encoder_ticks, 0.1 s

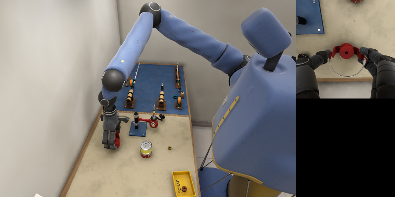R joints 117 2 -111 101 -65 23 94, 659 187 54, 0 0 -100, -10 100 0, 77, tips 0 -52 176, 15 48 178, -15 48 178. Torso joints 512. Camera 327 718 781, 22 -76 -61, -96 -28 0
3382,2065,780,3197,1312,2307,3115,77,0,-52,176,15,48,178,-15,48,178,512

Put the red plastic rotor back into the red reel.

3391,2067,788,3196,1305,2318,3114,62,0,-42,175,15,41,177,-15,41,177,512
